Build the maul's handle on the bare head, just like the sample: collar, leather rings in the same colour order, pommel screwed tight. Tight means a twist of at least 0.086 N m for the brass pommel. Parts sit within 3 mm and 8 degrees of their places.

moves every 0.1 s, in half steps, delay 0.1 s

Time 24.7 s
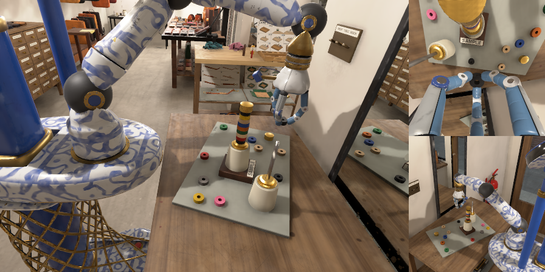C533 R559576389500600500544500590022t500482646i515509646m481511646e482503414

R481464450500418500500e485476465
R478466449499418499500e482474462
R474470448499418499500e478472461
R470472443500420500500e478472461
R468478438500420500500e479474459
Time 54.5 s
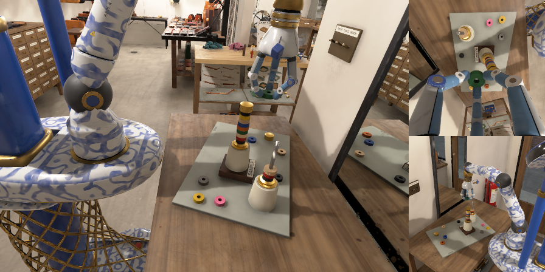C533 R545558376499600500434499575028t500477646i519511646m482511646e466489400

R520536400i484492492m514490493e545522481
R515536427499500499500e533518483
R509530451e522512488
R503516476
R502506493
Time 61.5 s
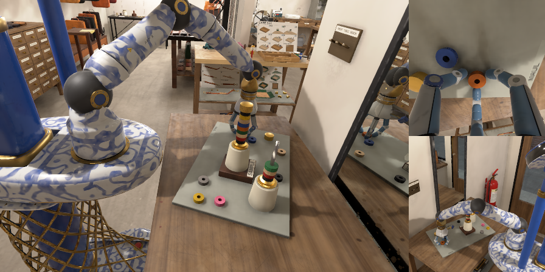C533 R547627454500600500434500575037t500473647i523513647m477513647e479521440

Rt500505500i495497500m505498500
Rt500506500i495497500m505497500
Rt500503499i496498499m503498499
Rt500507497i490494495m509494496
Rt500512494i484490491m515491492
R501496501t500514494i482490491m517490491
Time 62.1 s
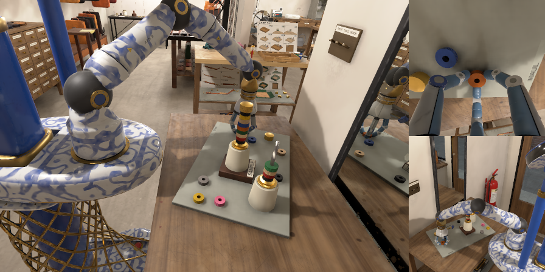C533 R547627454500600500434500575029t500478647i519511647m480511647e479521440

R501480499i483490491
R504458496
R516434485e494478487
R531418472e500478479
R545416451e511480468
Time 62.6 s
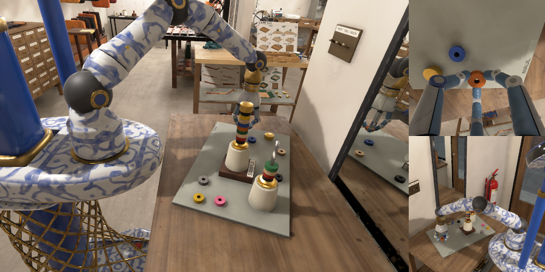C533 R552612450501600500434500575028t500478647i519511646m481511647e478516436

R551420435e522484461
R549424423e525486456
R544428414e523486454
R534434407e518482454
R522436402e511478452
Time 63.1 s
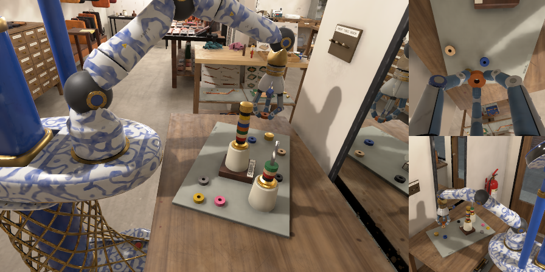C533 R563594430500600500434500575028t500478647i519511646m481511647e483511425

R508440398e502474452
R498444397e495470453
R487448396e488466457
R475450395e481464458
R467452395i485490492m517492491e475464458
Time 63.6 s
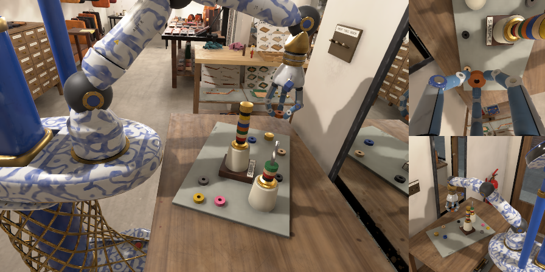C533 R560577399500600500434500575028t500478647i519511646m481511647e481502412

R461456395e474466456
R460460396e474468459
R460464396e477472459
R462468399e482480462
R468472405e490488466
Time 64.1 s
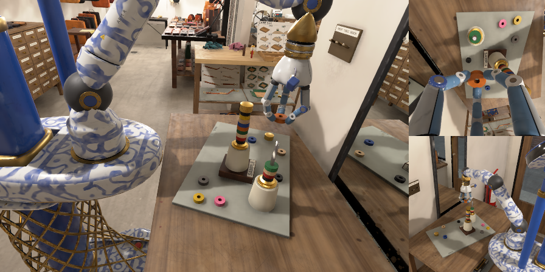C533 R551568374500600500434500575028t500478647i520511646m482511646e474494400

R481480425e500496473
R493488447e505502482
R499496472i483491492m515491492
R499498490
hold
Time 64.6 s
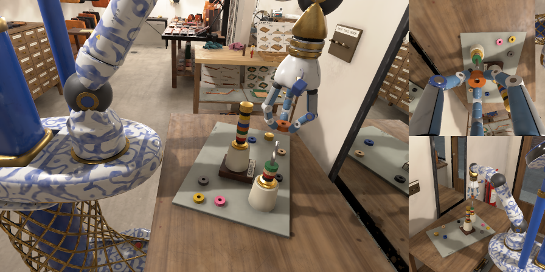C533 R548565361500600500434500575028t500478647i519511646m481511646e475494396

hold
hold
R500518500
R500538503
R500544503
R500540500
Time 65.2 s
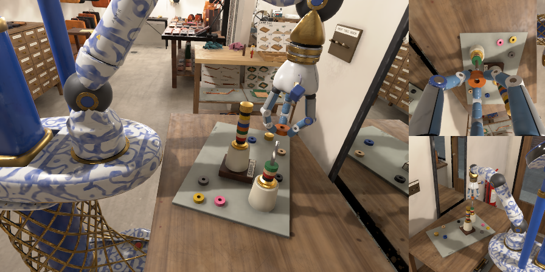C533 R548571362500600500434500575028t500478647i519511646m481511646e476494396

R500536500
R500534500
R500534500
R500538500
R500548500e515512508
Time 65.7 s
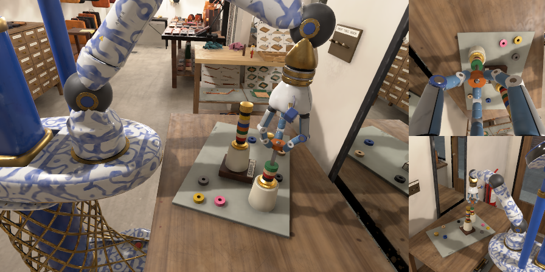C533 R548581361500600500434500575028t500478647i519511646m481511646e478496396

R500556500e518514508
R500550500e515512505
R500534500
R500516500
R500504500
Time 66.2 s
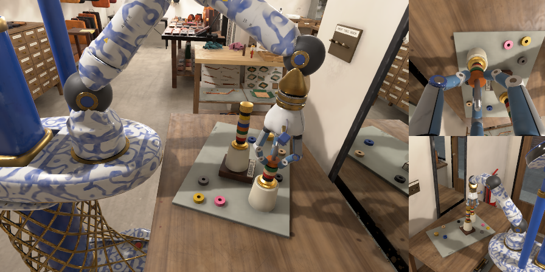C533 R548593362500600500434500575028t500478647i519511646m481511646e482499398

hold
hold
Rt500507497i491495496m508495496
Rt500501500i499500500m501500500
Rt500499500i501500500m499500500
Rt500498500i501500500m499501500
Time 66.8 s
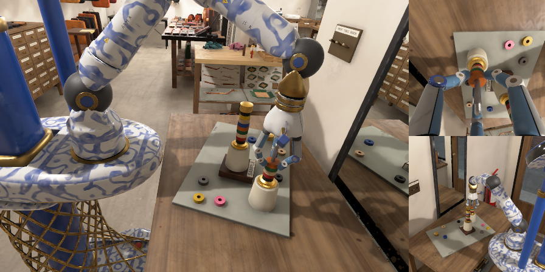C533 R548593361500600500434500575033t500475647i521513647m479513647e482499398

Rt500498500i502501500m499501500
Rt500497500i502501500m498501500
Rt500495500i505503500m496502500
Ri504502500
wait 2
R500484500t500498500i502501500m498501500
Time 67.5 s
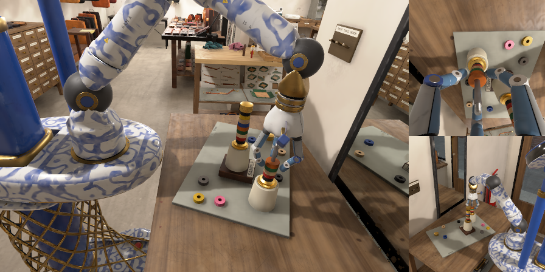C533 R548593361500600500434500575042t500471647i526515647m475514647e482499398

R500458500m498501500
R509440519
R530440551
R544452581
R543468601e511514539
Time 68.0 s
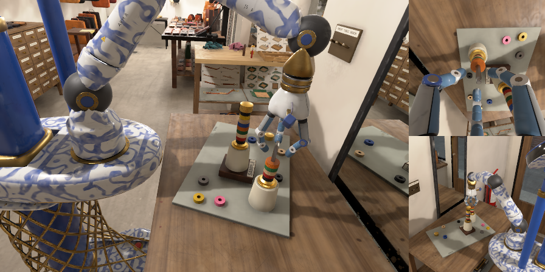C533 R552580369500600500434500575046t500469647i527516647m473516647e479497400

R538482611e511518544
R533494616e509518543
R523504617e504518543
R514512617e502518544
R506522616e498518545
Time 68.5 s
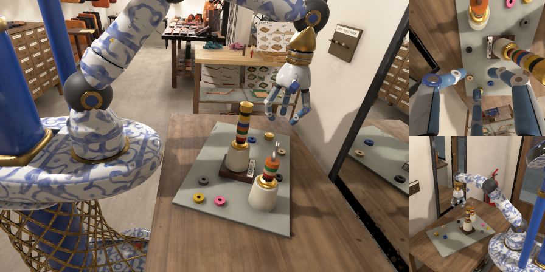C533 R561578400500600499434500576046t500469647i527516647m473516647e481502413

R499532615e496516547
R490548609e495518545
R484562598e495520545
R480576585e496524544
R481590571e501528540
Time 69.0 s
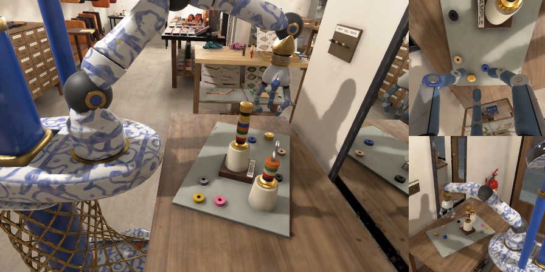C533 R559591429500600500434500575046t500469647i527516647m473516647e480508425

R485600552e507532534
R487604533e513536529
R491590517e516532521
R495566507e514524512
R499542501e511516506
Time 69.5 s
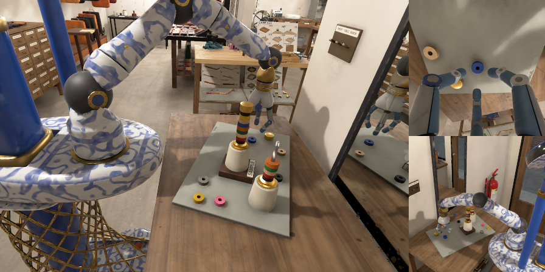C533 R555618440500600500434500575046t500469647i527516647m473516647e483517432

R500518500
hold
hold
hold
hold
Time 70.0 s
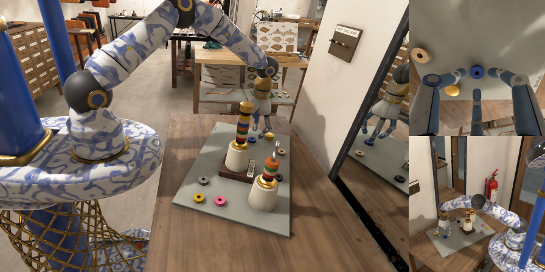C533 R555620440500600500434500575046t500469647i527516647m473516647e484518433

R500518500
R500534500
R500534500
R499526499t500504500i497498500m503498500
R497516500t500506500i495497500m505497500
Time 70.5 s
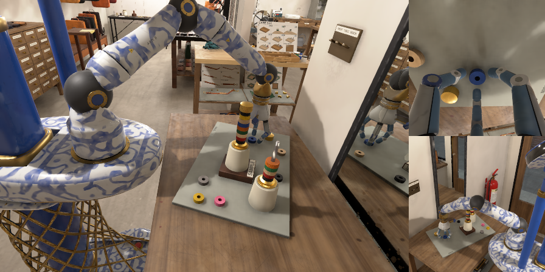C533 R555627440500600500434500575045t500470647i527516647m474515647e486521433

Rt500506500i495497500
Rt500506500i495497500m505497500
Rt500506500i494497500m505497500
Rt500506500i494497499m505497500
Rt500506500i493496499m505497500
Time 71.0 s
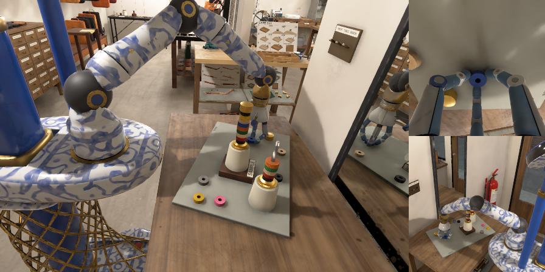C533 R555627440500600500434500575030t500479648i522513648m481511648e486521433

Rt500502499i496498498m502499499
Rt500506497i490494496m508495496
Rt500511494i484491492m514491492
R501498499t500514493i481489490m518489490
R501480499i482490491m517490491
R503458497
R508432488e488474489
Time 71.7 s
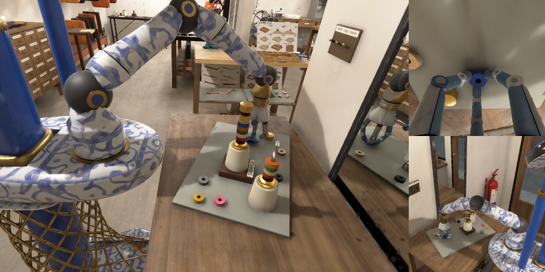C533 R555623440500600500434500575027t500481646i521512647m482511646e485519432

R516414472e488470481
R521406454e494468470
R523408436e500470462
R522412423e502470458
R518418416
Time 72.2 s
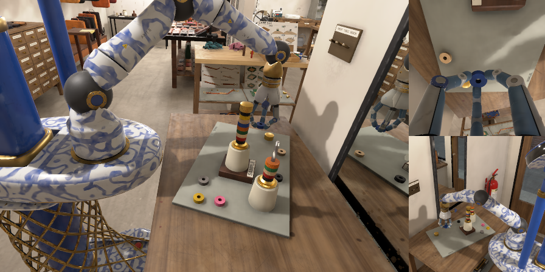C533 R560601428501600500434500575027t500481646i521512647m482511646e483510424

R510424413
R500430408
R492432405
R485436403e485472460
R475440401e482472462
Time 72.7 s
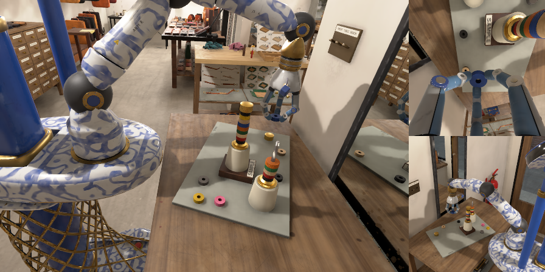C533 R560580401501600500434500575027t500481646i521512647m482511646e480501411

R469446401e479470459
R465452399e478470458
R462458399e481476461
R464466401i483489492m518490491e483482464
R469476406e490488466
